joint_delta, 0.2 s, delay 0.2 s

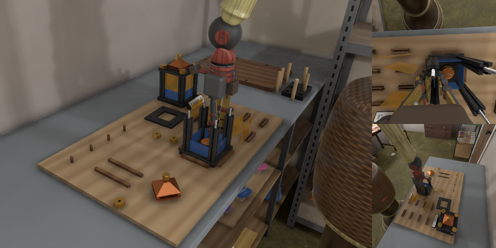R joints -26 16 45 100 0 19 -162, 440 203 63, 0 0 -100, -15 99 0, 16. Torso joints 321. Camera -21 871 546, 56 -66 -50, -74 -67 5

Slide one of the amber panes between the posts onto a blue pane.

R503485493509513512504497
